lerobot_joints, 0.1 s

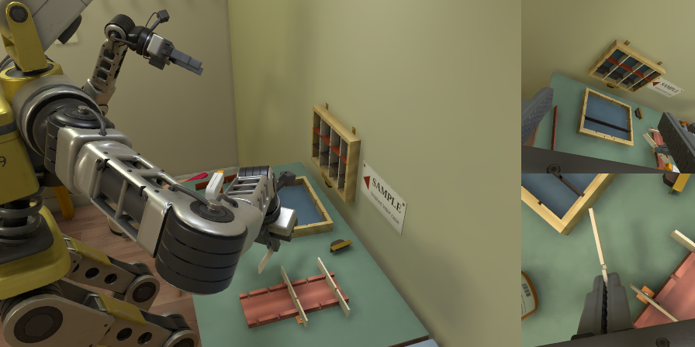R joints 71 85 -96 129 -115 53 21, 352 -294 70, 29 18 -94, 50 -87 -1, 2. L joints 36 38 -10 137 -119 83 42, 432 128 333, 66 -59 -46, -43 -80 41, 110. Torso joints 312. Base. Camera -51 -844 666, 48 70 -52, 81 -58 -3
{"right_j1.pos": 71.0, "right_j2.pos": 84.9, "right_j3.pos": -96.3, "right_j4.pos": 129.2, "right_j5.pos": -114.8, "right_j6.pos": 52.7, "right_j7.pos": 20.5, "right_grip.pos": 2, "left_j1.pos": 36.0, "left_j2.pos": 38.0, "left_j3.pos": -10.2, "left_j4.pos": 137.4, "left_j5.pos": -118.5, "left_j6.pos": 83.1, "left_j7.pos": 42.2, "left_grip.pos": 100, "t1.pos": 311.9, "forward.pos": 0.0, "left.pos": 0.0, "turn_left.pos": 0.0}

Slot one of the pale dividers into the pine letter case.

{"right_j1.pos": 71.2, "right_j2.pos": 78.5, "right_j3.pos": -95.0, "right_j4.pos": 127.9, "right_j5.pos": -120.4, "right_j6.pos": 57.5, "right_j7.pos": 36.7, "right_grip.pos": 0, "left_j1.pos": 35.9, "left_j2.pos": 38.0, "left_j3.pos": -10.2, "left_j4.pos": 137.4, "left_j5.pos": -118.5, "left_j6.pos": 83.0, "left_j7.pos": 42.1, "left_grip.pos": 100, "t1.pos": 311.9, "forward.pos": 0.0, "left.pos": 0.0, "turn_left.pos": 0.0}
